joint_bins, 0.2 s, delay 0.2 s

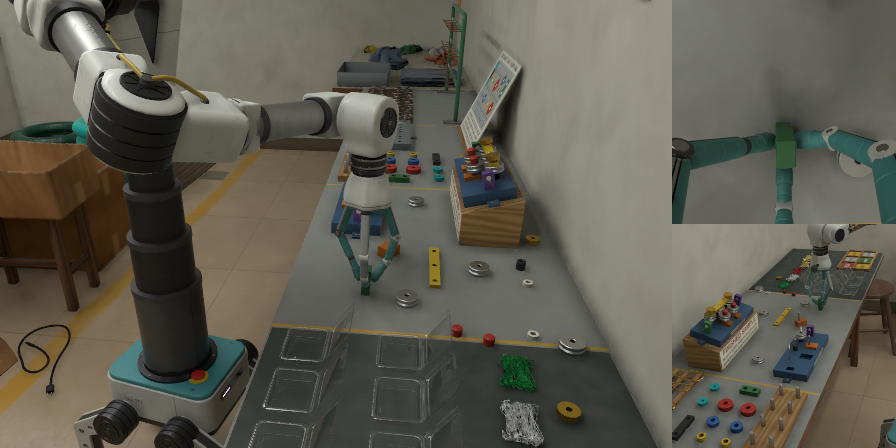R joints 64 38 -88 108 65 -83 91, 520 -111 35, 0 0 -100, 94 -33 0, 14, tips 0 -13 198, 13 8 199, -10 6 199. Torso joints 397. Base. Camera 740 -943 544, -29 86 -42, 95 32 0

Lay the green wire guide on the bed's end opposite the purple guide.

134 124 125 134 132 124 127 0 128 129 127 127 128 127 128 128 127 128 128 128 128
